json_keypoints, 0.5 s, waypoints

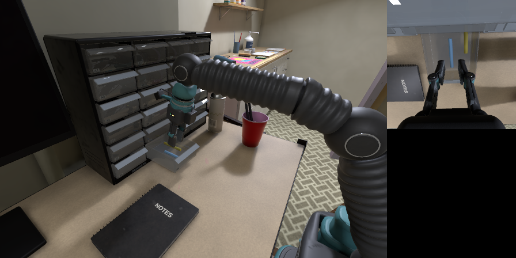R 141 -608 99, -1 -21 -98, -100 3 0, 26. Camera 537 -273 432, -72 -49 -49, -57 82 2
{"arm": {"points": [141.8, -583.2, 216.4, 164.1, -608.8, 99.0, 118.0, -607.6, 99.1]}}

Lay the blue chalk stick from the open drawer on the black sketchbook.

{"arm": {"points": [141.4, -587.0, 160.5, 164.1, -612.0, 43.1, 118.0, -611.5, 43.1]}}
